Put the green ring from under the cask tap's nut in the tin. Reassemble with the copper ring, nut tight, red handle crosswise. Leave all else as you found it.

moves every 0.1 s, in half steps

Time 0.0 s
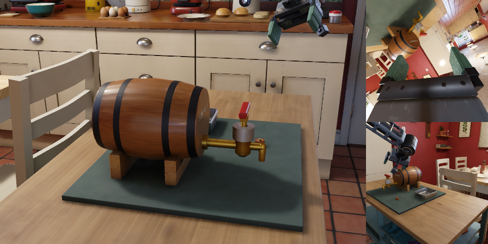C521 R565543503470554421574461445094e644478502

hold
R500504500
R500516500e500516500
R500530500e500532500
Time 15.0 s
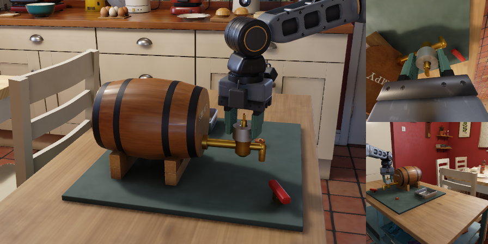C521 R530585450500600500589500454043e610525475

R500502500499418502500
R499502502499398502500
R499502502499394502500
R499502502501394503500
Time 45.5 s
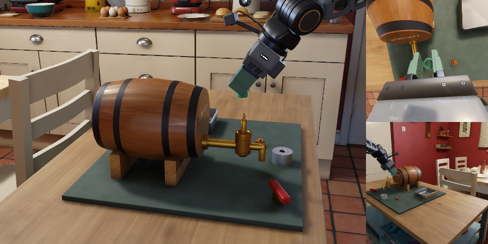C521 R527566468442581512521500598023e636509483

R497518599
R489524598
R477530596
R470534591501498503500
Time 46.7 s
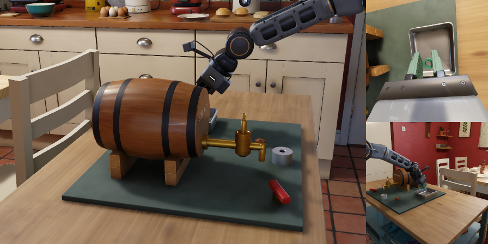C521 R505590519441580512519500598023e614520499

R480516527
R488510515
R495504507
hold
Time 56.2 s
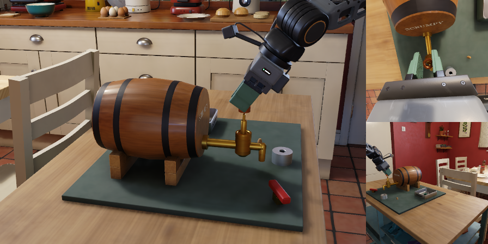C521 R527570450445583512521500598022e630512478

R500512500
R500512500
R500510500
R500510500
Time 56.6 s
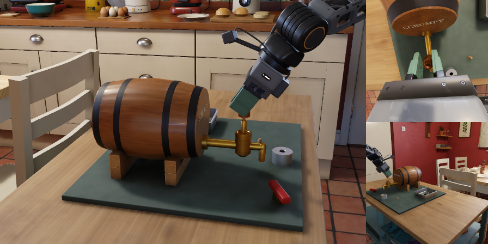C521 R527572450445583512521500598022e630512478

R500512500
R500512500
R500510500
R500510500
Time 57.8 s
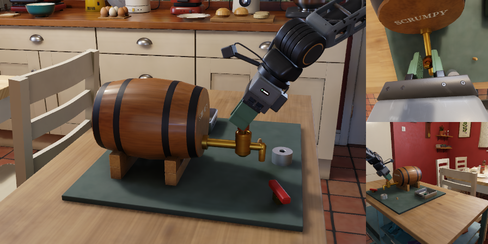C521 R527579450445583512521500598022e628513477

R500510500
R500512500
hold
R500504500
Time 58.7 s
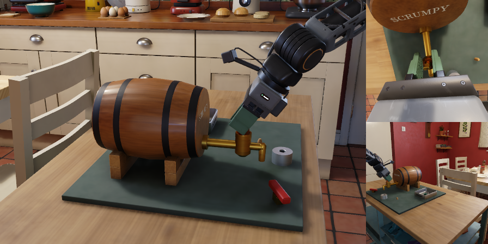C521 R527582450445583512521500598022e628513477

hold
R500500500
hold
R503492499500500500511
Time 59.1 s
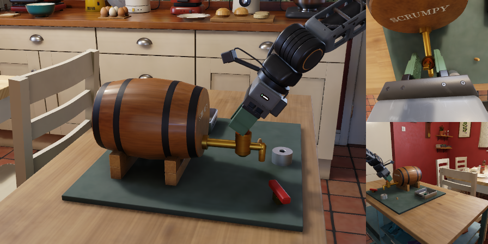C521 R527582450446583512521500598031e628513477

R504474499
R513458500501498498500
R524446504499496496500
R540456514499492485524
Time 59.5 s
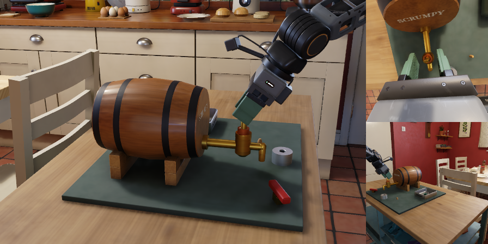C521 R529576450446584512520499598042e632511478

R560478529499486472500
R573502538498480463500
R582516544496474456500
R575536539497472454500
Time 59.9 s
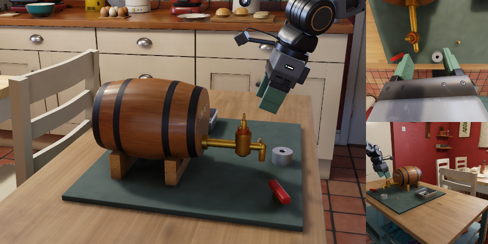C521 R542572457464593506509497600066e639508483

R560562529497474454500
R540580518499478460500
R524582510501484468500
R513572505498490480500
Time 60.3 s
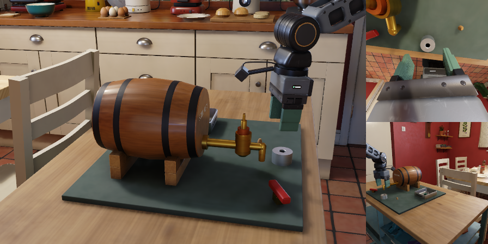C521 R554587463496600500489499599066e633510484

R508562503499496491500
R504548501
R500530500
R500516500
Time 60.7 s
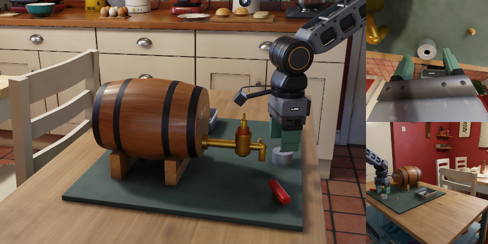C521 R555598463500600500487500599066e629511483

hold
hold
hold
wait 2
R497512501500498500489
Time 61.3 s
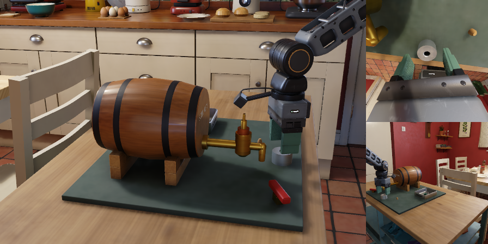C521 R555599463500600500487500599066e629511483

R497524501
R498530499
R500526500
R500520500
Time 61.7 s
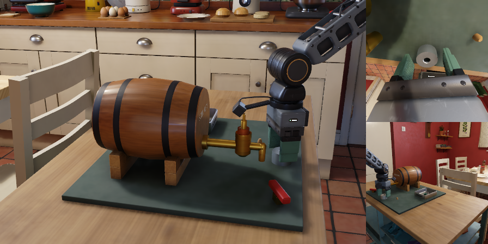C521 R554604463500600500486500599066e626513482

R500514500
R500508500
hold
hold
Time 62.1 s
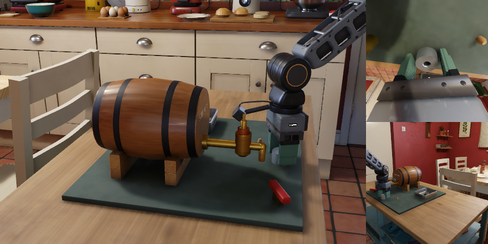C521 R554606463500600500486500599055e626513482

R500500500500502500478
hold
R500500500500500500500
hold
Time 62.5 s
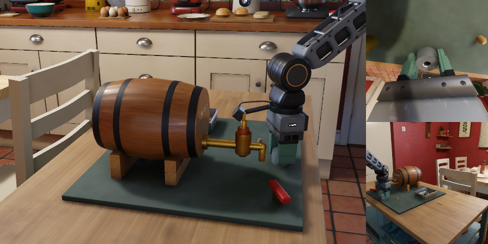C521 R554606463500600500487500599045e626513482

hold
hold
R500492500
R500482500
R500462500
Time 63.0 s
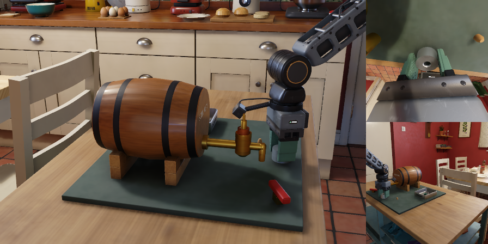C521 R555604463500600500487500599045e626513482

R500444500500496500500
R498420499500482500500
R494406498500468500500
R491404495500454500500
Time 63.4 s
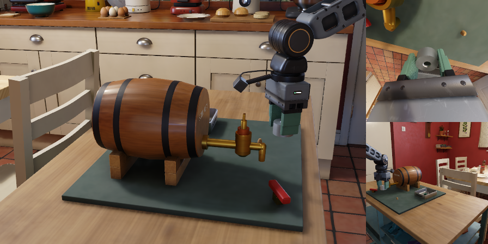C521 R554586463500600500470500596045e631510483

R486412491500442500500
R479426488500436500500
R471440486500434500500
R461456478500434500500
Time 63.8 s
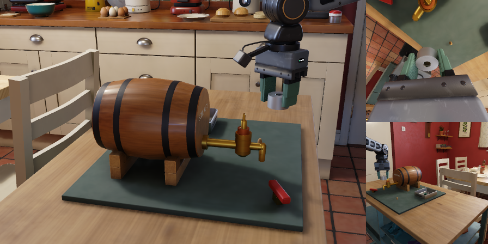C521 R548571460500600500430500571045e631511483

R450470472500436500500
R439486468502436501500
R433496466501436503500
R440506466499438502500
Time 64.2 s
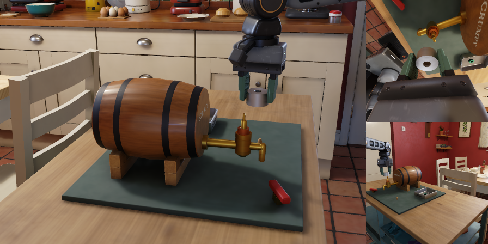C521 R535568453500600501405500531045e618518478

R450516472499442502500
R470528483499452502500
R487534493500462500500
R498526499500474500500
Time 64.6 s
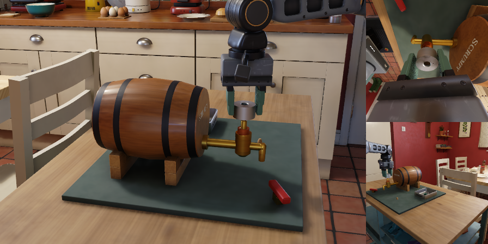C521 R530575450500600500400500498045e611524475

R500516500500486500500
R502506501
hold
hold
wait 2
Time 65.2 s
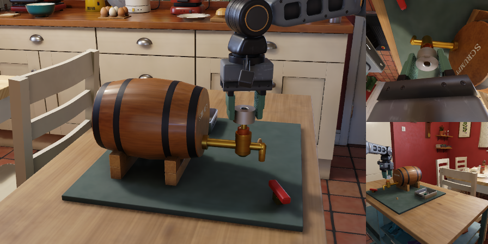C521 R530576450500600500400500494045e611524475

R500510500
R500520500
R500524500
R500522500
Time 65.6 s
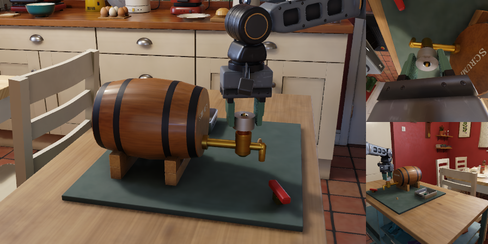C521 R530580450500600500400500494045e611524475

R500518500
R500512500
R500506500
hold
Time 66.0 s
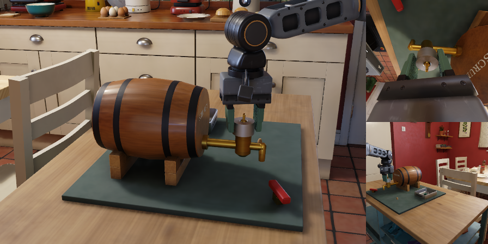C521 R530583450500600500400500494045e610524475

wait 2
R500502500
R500504500
R500504500
R499502502499506502500
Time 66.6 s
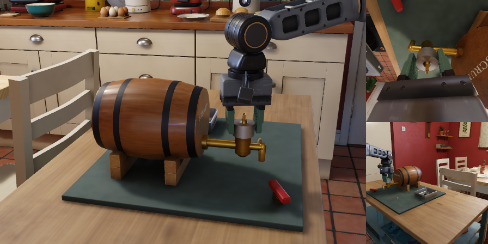C521 R530584450500600500400500494045e610525475

R499502502500542500500
R499502502500582500500
R500502500500602500500
R500502500500606500500
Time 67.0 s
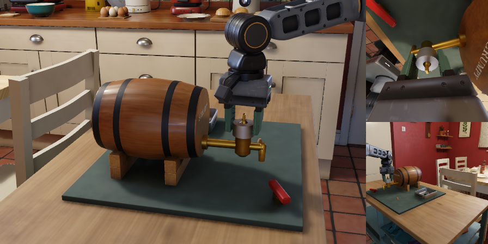C521 R530584450500600500410500543045e610525475

R500502500498606499500
R500502500498604499500
R500502500498604499500
R500502500498606499500
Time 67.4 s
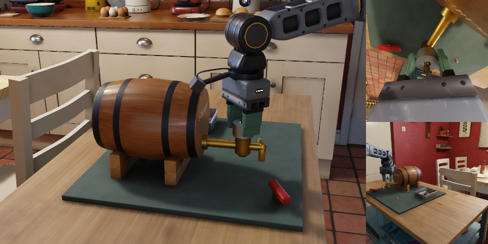C521 R530584450500600500466499594045e610524475

R500502500498606499500
R500502500498606499500
R500502500498604499500
R500502500498604499500
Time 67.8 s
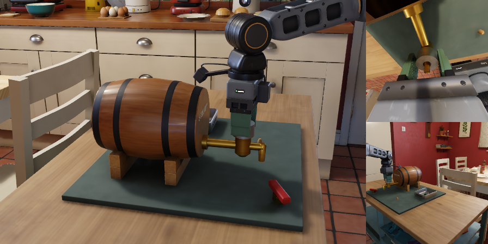C521 R530584450500600501542499591045e610524475

R500502500498604499500
R500502500498606499500
R500502500498606499500
R501502498498604499500
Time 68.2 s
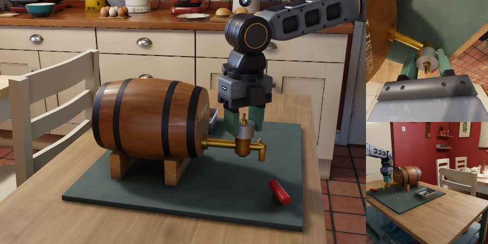C521 R530584450500600501590500544045e610525475

R501502498498606499500
R500502500498606499500
R500502500498604499500
R500504500498598499510
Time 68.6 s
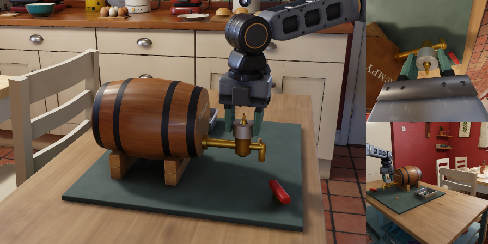C521 R530584450500600500591500459045e611524475

R498504499498566499508
R498504499500522500500
R498504499500462500500
R501500498500414500500
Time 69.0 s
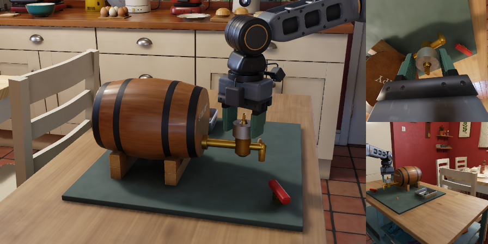C521 R530585450500600500583500444053e610525475

R502498501500392500500
R500498500500388500500
R500500500500388500500
R500500500500388500500
